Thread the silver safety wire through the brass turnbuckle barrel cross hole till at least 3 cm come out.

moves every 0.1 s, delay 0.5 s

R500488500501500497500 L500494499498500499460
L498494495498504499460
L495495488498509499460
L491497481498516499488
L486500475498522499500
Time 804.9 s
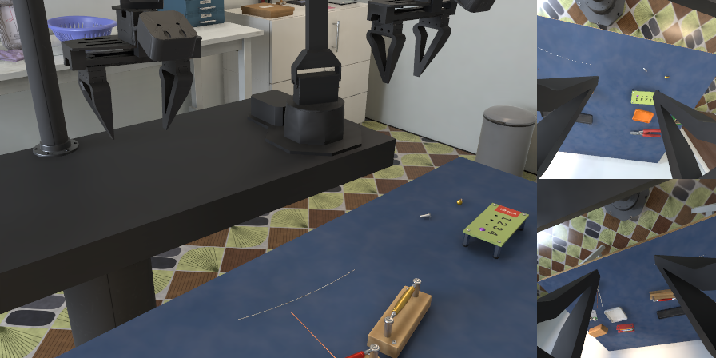C526 R462559399498600500579502561066 L550554440499600502580499561066

L480505469498528499500
L474511463497535499500
R500488499500500497500 L468520456497541498500
L462531451497547498500
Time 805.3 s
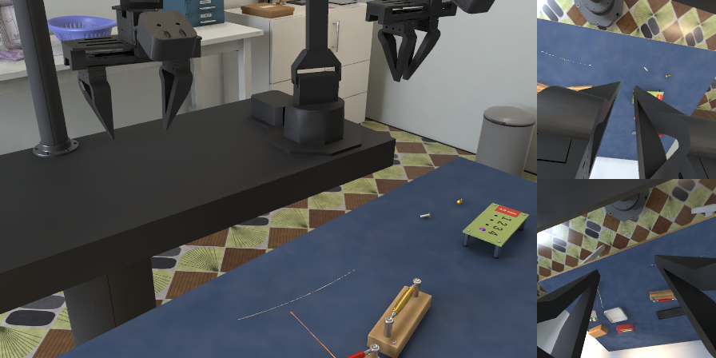C526 R462559399498600500579502561066 L550554439500600502582499557016

L459542448498551498500
L457552447498553498500
L461558449497551499500
L466561453497548499500
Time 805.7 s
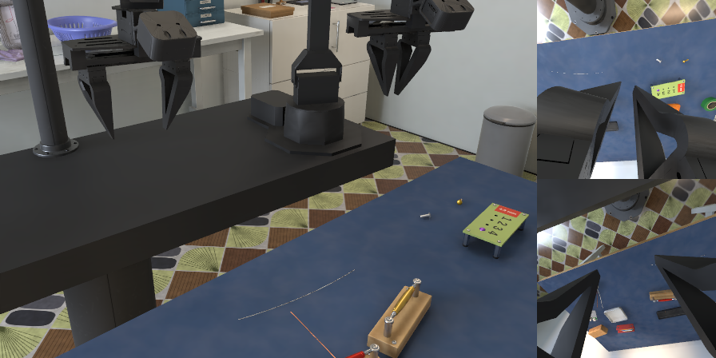C526 R462559399498600500579502561066 L544558430500600503596499529016

L473560461498542499500
L478558472499536499500
L483550481499529499500
L488540486498524500500
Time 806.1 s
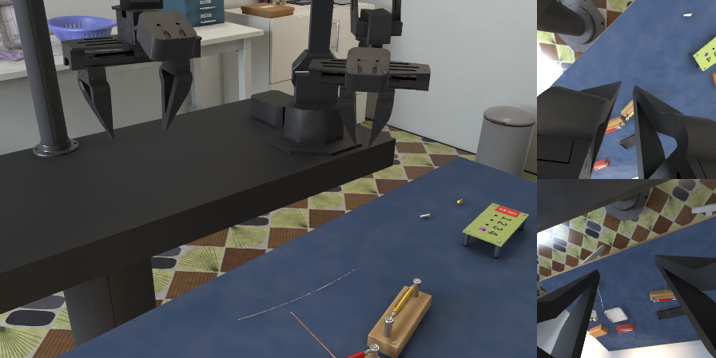C526 R462559399497600500579502561066 L531573416503600503596498473016

L492531491498517500500
L495523496
L497514498499505500500
L497506499
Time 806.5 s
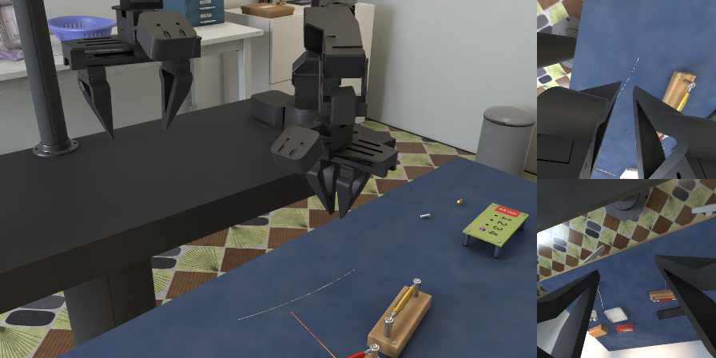C526 R462559399497600500579502561066 L523594405504600502574498432016

hold
hold
hold
hold
